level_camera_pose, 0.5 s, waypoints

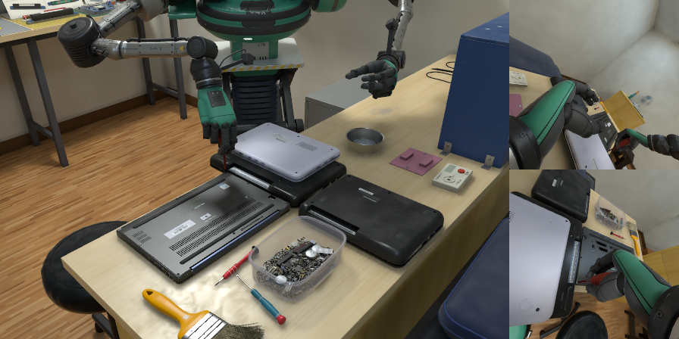R -83 494 933, -8 99 11, 39 13 -91, 9, tips 15 33 124, 24 58 125, 5 56 125, -10 43 56, -22 42 51. L 239 377 1042, -89 2 -46, -46 3 89, 42, tips 15 -18 124, 23 -75 126, 6 -75 125, -10 -40 66, -21 -39 60. Base. Camera 584, -1 51 86, 100 2 0
R479623483492599511539513409009t500500500i500500500m500500500r500500500l500500500 L560594510411502454454503589042t500500500i500500500m500500500r500500500l500500500 B500500500

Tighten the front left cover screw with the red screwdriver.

R479624484498599513484513402002t502516495i498490496m500497499
